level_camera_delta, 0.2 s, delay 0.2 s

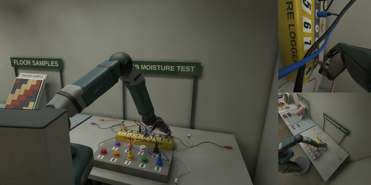R 189 517 1005, 73 68 5, -4 -3 100, 2, tips 18 33 109, 18 56 108, 6 45 63. Base. Camera 597, 0 25 97, 100 0 0

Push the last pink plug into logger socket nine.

R500508500500500500498t502528478i506477480m500500500 B500500500
